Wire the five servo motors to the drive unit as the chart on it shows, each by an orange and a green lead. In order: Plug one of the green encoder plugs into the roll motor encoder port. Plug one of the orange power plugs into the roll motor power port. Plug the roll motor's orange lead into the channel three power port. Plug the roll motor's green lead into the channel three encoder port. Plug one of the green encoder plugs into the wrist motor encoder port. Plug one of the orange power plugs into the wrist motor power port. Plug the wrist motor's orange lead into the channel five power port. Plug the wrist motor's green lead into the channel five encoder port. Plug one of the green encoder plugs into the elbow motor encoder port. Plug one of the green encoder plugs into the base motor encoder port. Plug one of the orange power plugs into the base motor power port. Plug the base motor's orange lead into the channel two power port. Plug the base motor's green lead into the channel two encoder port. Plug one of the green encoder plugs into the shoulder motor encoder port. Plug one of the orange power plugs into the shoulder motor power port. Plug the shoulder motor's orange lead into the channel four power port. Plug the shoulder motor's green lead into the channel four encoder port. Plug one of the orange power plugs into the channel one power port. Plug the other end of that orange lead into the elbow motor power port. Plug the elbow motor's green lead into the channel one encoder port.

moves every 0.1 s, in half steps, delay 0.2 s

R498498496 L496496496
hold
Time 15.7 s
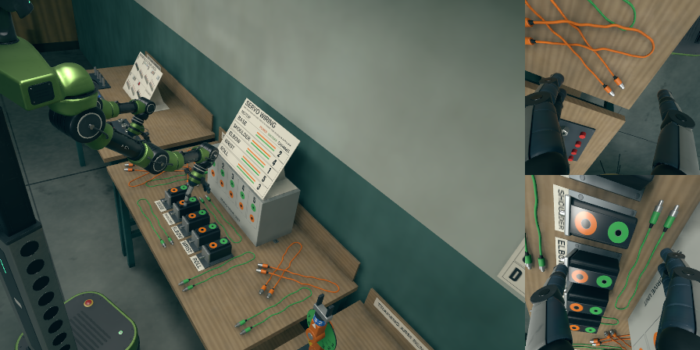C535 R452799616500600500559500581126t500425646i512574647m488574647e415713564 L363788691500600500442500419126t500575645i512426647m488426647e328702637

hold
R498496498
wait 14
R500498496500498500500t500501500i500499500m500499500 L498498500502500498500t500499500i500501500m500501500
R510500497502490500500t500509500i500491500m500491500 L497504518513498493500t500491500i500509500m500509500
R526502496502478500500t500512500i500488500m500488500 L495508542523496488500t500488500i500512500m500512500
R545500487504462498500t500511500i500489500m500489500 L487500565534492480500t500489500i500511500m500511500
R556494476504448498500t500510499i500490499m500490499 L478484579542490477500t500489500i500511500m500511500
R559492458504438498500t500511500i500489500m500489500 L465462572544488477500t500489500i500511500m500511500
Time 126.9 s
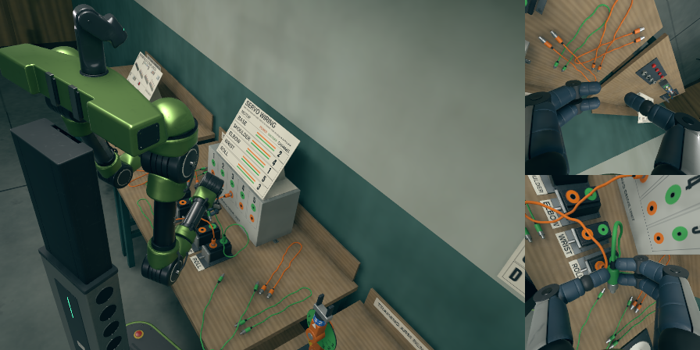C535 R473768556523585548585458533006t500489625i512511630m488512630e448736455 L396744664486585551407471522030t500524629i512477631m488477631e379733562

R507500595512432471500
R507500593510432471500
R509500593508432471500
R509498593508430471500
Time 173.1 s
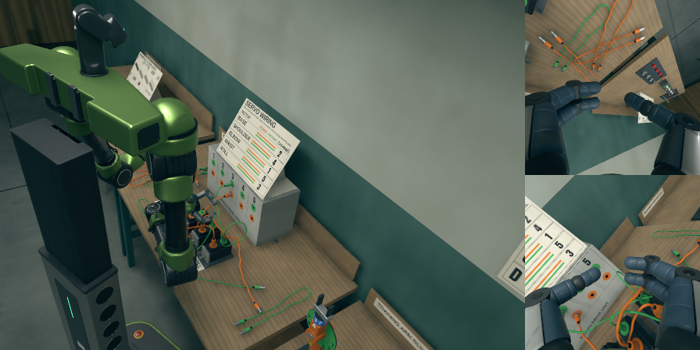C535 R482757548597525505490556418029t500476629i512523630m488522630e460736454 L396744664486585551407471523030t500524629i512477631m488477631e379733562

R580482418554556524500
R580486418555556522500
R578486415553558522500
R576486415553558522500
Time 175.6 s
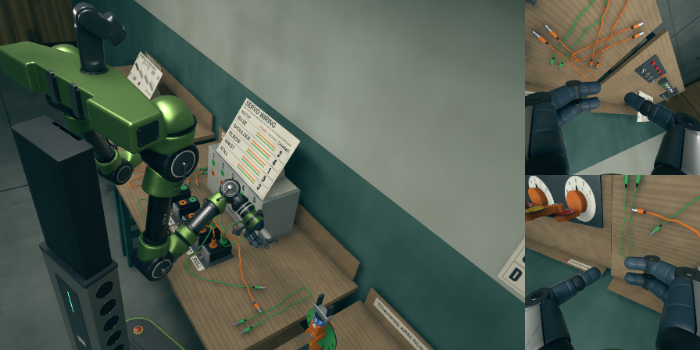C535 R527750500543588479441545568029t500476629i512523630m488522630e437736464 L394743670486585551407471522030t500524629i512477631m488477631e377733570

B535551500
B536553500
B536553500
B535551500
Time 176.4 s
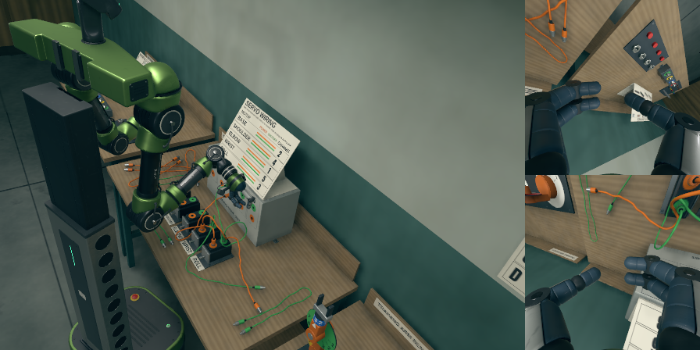C535 R509750551543588479441545567029t500476629i512523630m488522630e420736513 L375744722486585551407471522030t500524629i512477631m488477631e359733619

B514521500
B508512500
hold
hold
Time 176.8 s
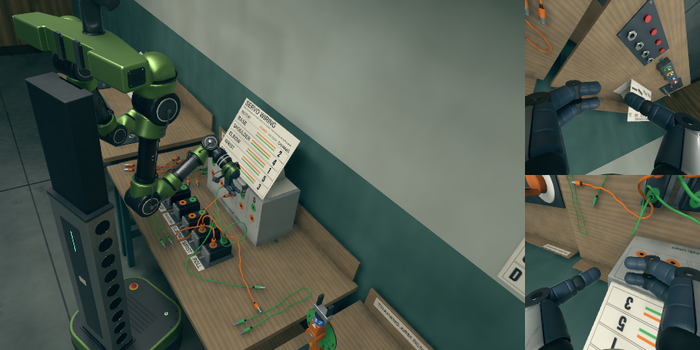C535 R503750567544587479441546567029t500476629i512523630m488522630e414736528 L369745738486585550407471522030t500524629i512477631m488477631e353733635

hold
hold
hold
hold
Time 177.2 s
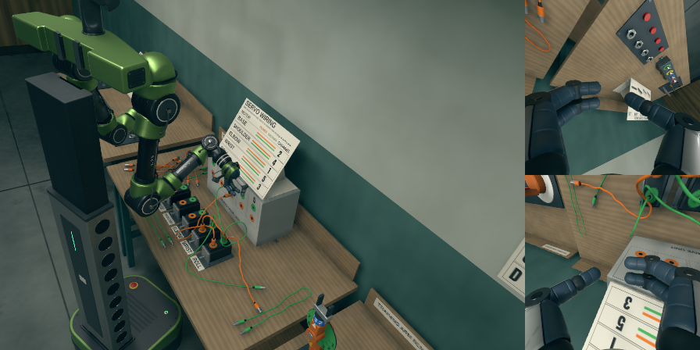C535 R503750567543588479441545567029t500476629i512523630m488522630e414736529 L370744737486585551407471522030t500524629i512477631m488477631e353733636

hold
hold
hold
R512518477504514500500
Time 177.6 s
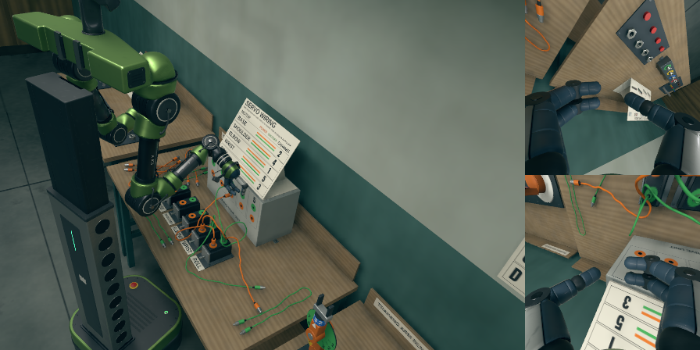C535 R503750568543588479441545567029t500476629i512523630m488522630e414736530 L370744738486585551407471522030t500524629i512477631m488477631e353733636

R527538460508530503500t500502499i500498500m500499500
R543562437512550503500t500500501i500500501m500500501
R554580420514564503500t500503499i500498500m500498500
R561592404516572503500t500500501i500500501m500500501
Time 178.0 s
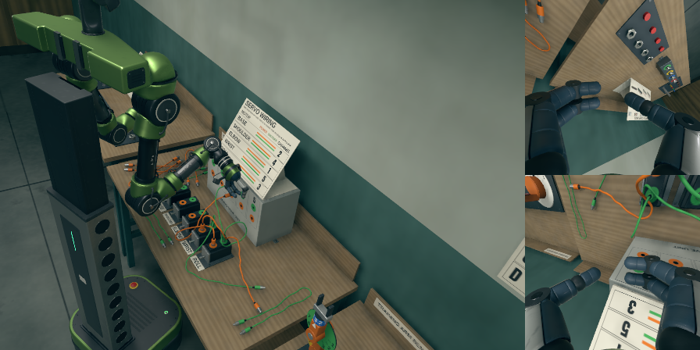C535 R505753565541588478446544572029t500476629i512523630m488522630e414736531 L369744738486585551407471522030t500524629i512477631m488477631e353733636

R564598394518578503500i500499500
R559600384520580499500
R551600377520580495500
R542598371523580494500
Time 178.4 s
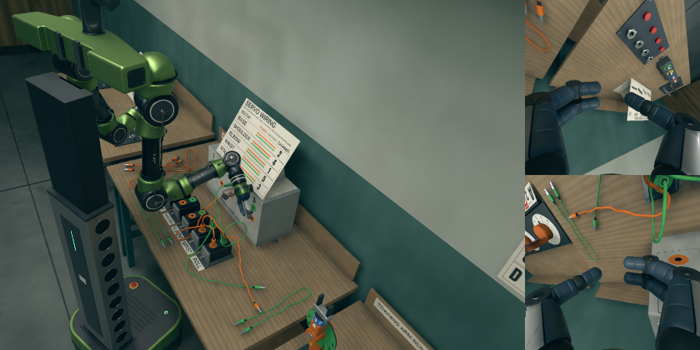C535 R515768550529592472478535591027t500478629i512522631m488522631e420738541 L370744738486585551407471522030t500524629i512477631m488477631e353733636

R534598366523580492500
R528598364523578490500
R526600364523578488500
R524600365523580488500
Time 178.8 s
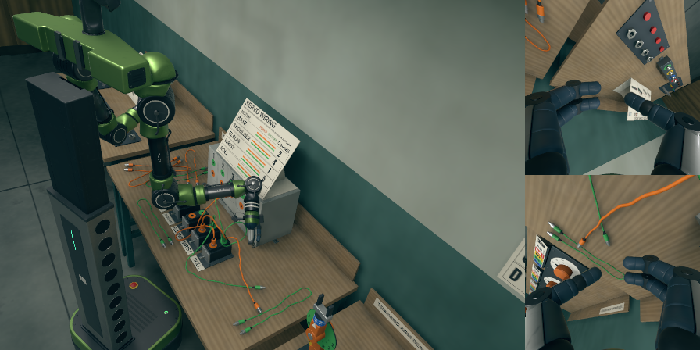C535 R523786529518595474524522595027t500477630i512522631m488522631e432738545 L370744738486585551407471522030t500524629i512477631m488477631e353733636

R520602367523580488500
R515602375521576487500
R510600388521566489500
R504590424515546493500
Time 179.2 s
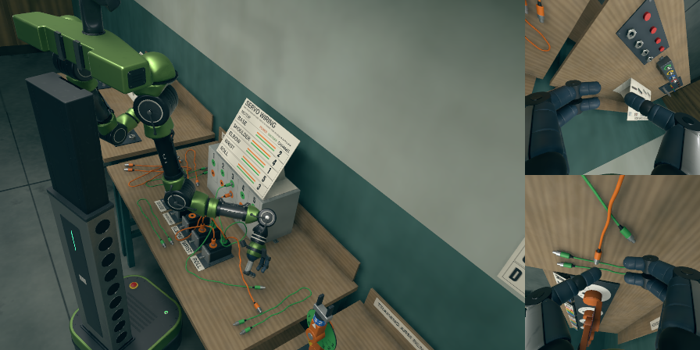C535 R528804506513597480566506575027t500477630i512522631m488522631e448735541 L370744738486585551407471522030t500524629i512477631m488477631e353733636

R499574458508526495500
R497546486
hold
hold
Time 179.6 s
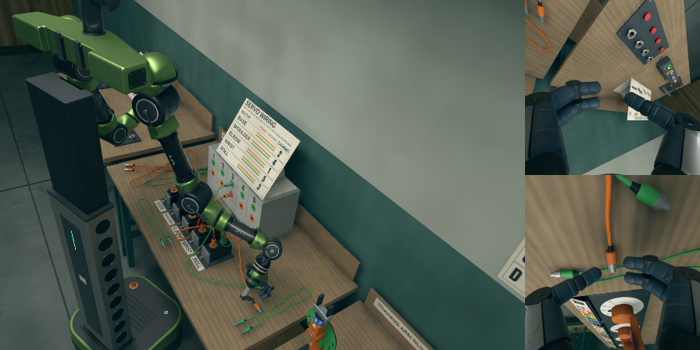C535 R530820491512598486586497551027t500477630i512522631m488522631e463730532 L370744738486585551407471522030t500524629i512477631m488477631e353733636

hold
hold
hold
hold
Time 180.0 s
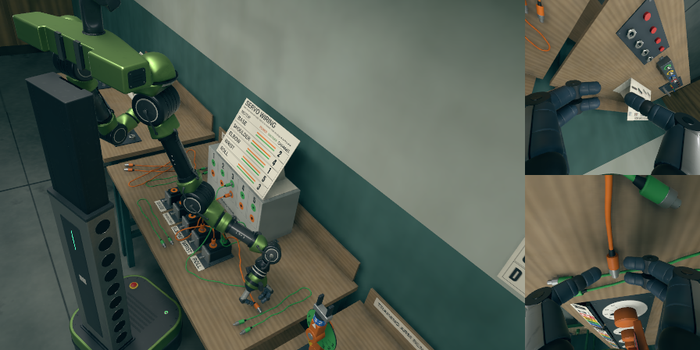C535 R530823490513598486587496550027t500477630i512522631m488522631e464729532 L370744738486585551407471522030t500524629i512477631m488477631e353733636

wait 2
R496498500
hold
R496498500
hold
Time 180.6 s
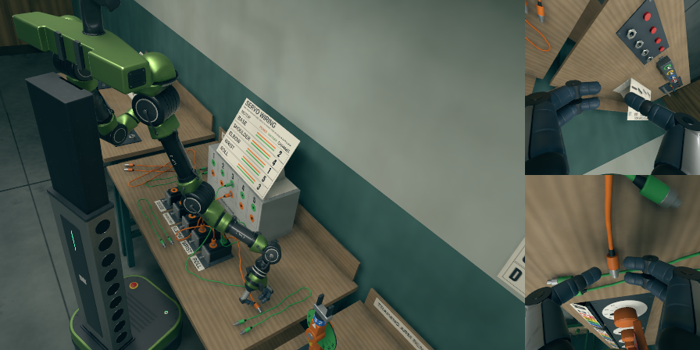C535 R530823490513598486587496550027t500477630i512522631m488522631e464729532 L370744738486585551407471522030t500524629i512477631m488477631e353733636

hold
R502506498500498500500
R506516496500496502500
R506524496
R502526498
R500528500500498500500
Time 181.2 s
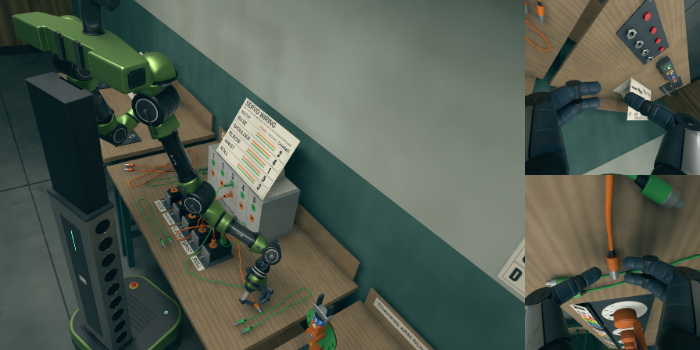C535 R530824490513598486586496551027t500477630i512522631m488522631e465729531 L370744738486585551407471522030t500524629i512477631m488477631e353733636

R496526500
R498516500
hold
hold
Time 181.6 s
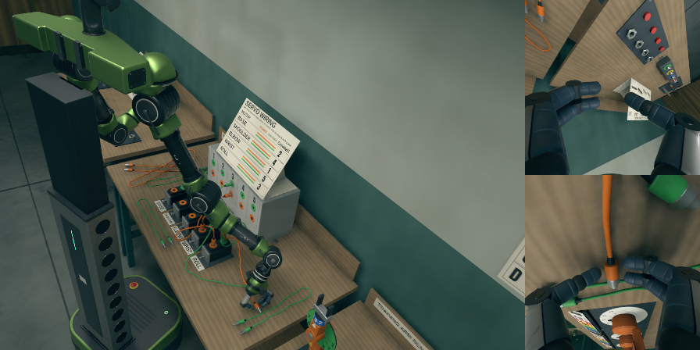C535 R531829490512598486586497552027t500477630i512522631m488522631e471726530 L370744738486585551407471522030t500524629i512477631m488477631e353733636

Ri500501500
Rt500499501
hold
Rt500504501i500495500m500494500
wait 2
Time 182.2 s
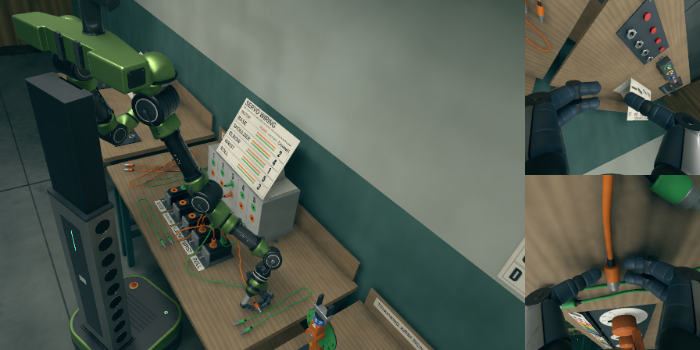C535 R531830490512598485586497552027t500477629i512522631m488522631e472725529 L370744738486585551407471522030t500524629i512477631m488477631e353733636

Rt500505500i500495500m500494499
Rt500505500i500495500m500494499
Ri500495500m500498500
Rt500500501i500499500
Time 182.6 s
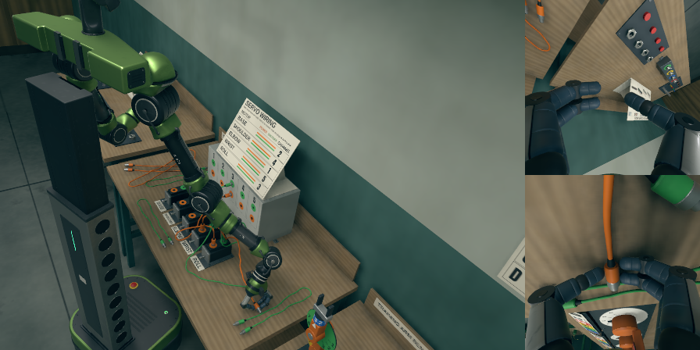C535 R531830490512598485586497552017t500482629i512517630m488516631e472725529 L370744738486585551407471522030t500524629i512477631m488477631e353733636

Rt500508495i500495497m500494496
R496504500t500515489i500489493m500487492
Rt500520485i500484491m500483490
Ri500485492m500485491
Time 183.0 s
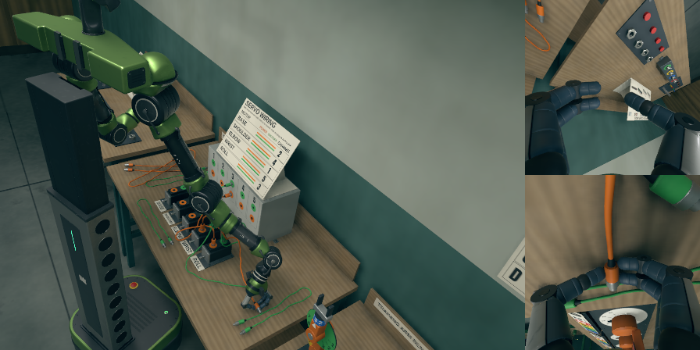C535 R531830490512598486585497552014t500484629i512515631m488514631e472725529 L370744738486585551407471522030t500524629i512477631m488477631e353733636

Rt500517488
Rt500517489
Rm500485491
hold
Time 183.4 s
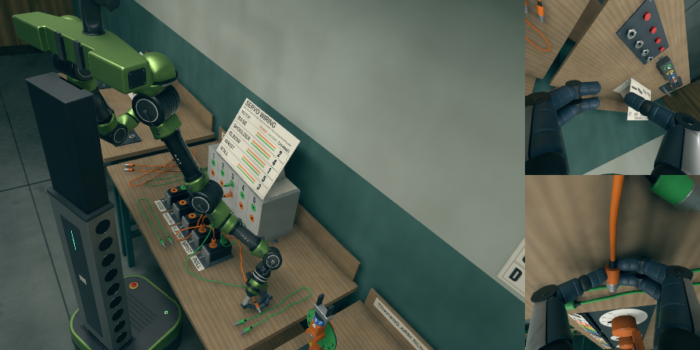C535 R531830490512598486586497552010t500486626i512514629m488513630e472725529 L370744738486585551407471522030t500524629i512477631m488477631e353733636

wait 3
R498480500
R498458502
R499426510500492500500t500514492i500487493m500487493
R496406528500482500500t500512494i500488494m500488494
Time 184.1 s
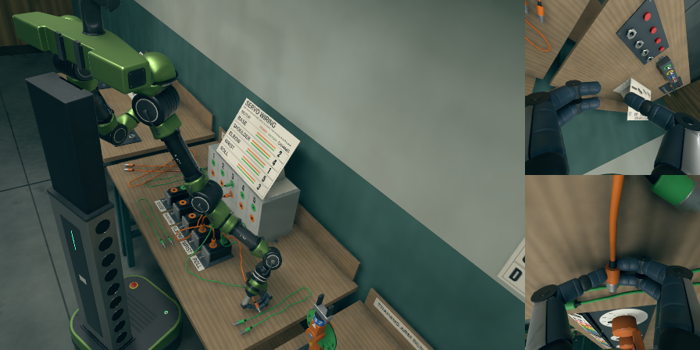C535 R531830490512598486586497552010t500486626i512514629m488513630e471726529 L370744738486585551407471522030t500524629i512477631m488477631e353733636

R492394560500462502500t500514492i500487493m500487493
R487394591498444504500t500516490i500485492m500485492
R482400615498432504500t500517489m500484491
R479404627498426504500
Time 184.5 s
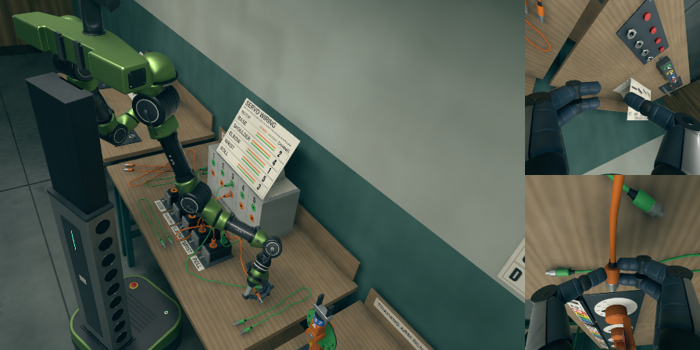C535 R531816494513598487580497560011t500486627i512514629m488513630e459732535 L370744738486585551407471522030t500524629i512477631m488477631e353733636

R475406628500424504500
R473408626500424504500i500484491
R469412626500424504500
R467416628498424502500
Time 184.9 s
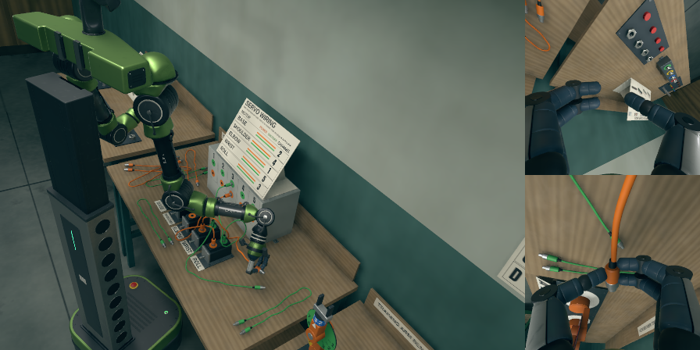C535 R528799515515598492549500587010t500486627i512514629m488513630e442737543 L370744738486585551407471522030t500524629i512477631m488477631e353733636

R458420629498424502500
R453422627500424500500
R443426624500424500500
R437434622502424498500
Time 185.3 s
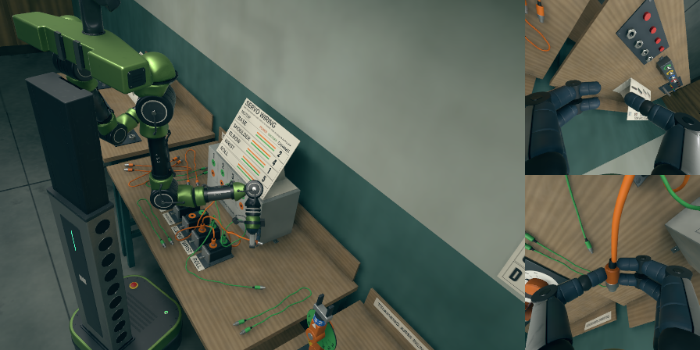C535 R522784537516599497506502600010t500486627i512514629m488513630e429738544 L370744738486585551407471522030t500524629i512477631m488477631e353733636

R439468626504426498500
R447508626504430500500
R462550614504444500500
R475576592504458502500
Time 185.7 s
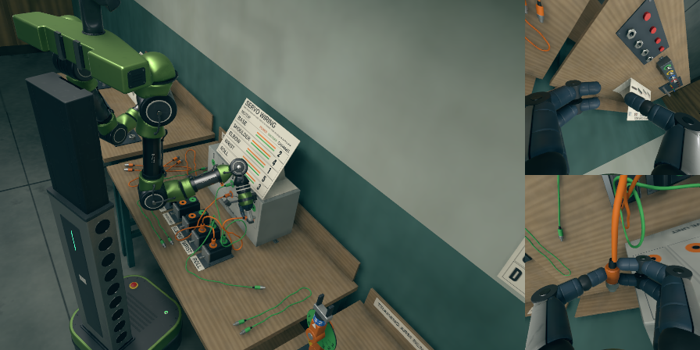C535 R512773559516599505463502593010t500486627i512514629m488513630e419737541 L370744738486585551407471522030t500524629i512477631m488477631e353733636

R492592560504476502500
R504594534
R511588517
R509576509
